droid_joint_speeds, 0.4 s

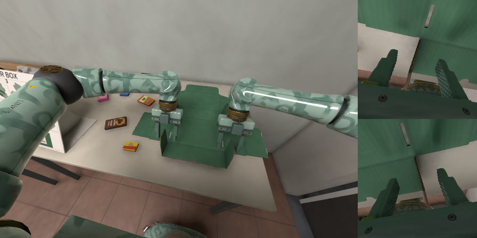R joints 101 27 -99 90 148 -112 97, 460 -120 53, -44 0 -90, 1 -100 -1, 60. L joints 102 28 -101 91 147 -110 96, 457 124 51, -44 -1 -90, 1 -100 1, 60. Torso joints 215. Base. Head 12 48. Camera 199 16 466, 65 14 -74, 21 -98 0

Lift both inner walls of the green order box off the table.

[0.01, 0.04, 0.04, 0.03, -0.16, 0.06, -0.03, 0.32, 0.00, 0.05, 0.05, 0.04, -0.17, 0.07, -0.04, 0.32, 0.000, 0.000, 0.000, 0.000, 0.00, 0.00]
